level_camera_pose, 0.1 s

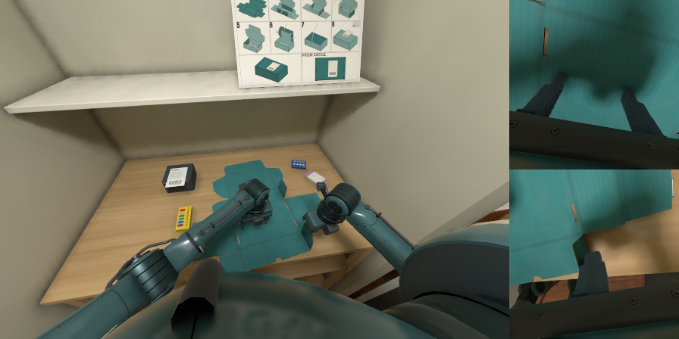R 199 535 281, -5 99 16, 96 1 27, 0. L -2 588 329, -3 100 8, 96 1 29, 81. Base. Head -14 43. Camera 607, 0 68 73, 100 0 0
R550634320495599516596501527000 L499647332497600508596501529081 B500500500 E500500

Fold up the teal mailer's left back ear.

R551630325494598518596501527040 L494640332498600503596501529041
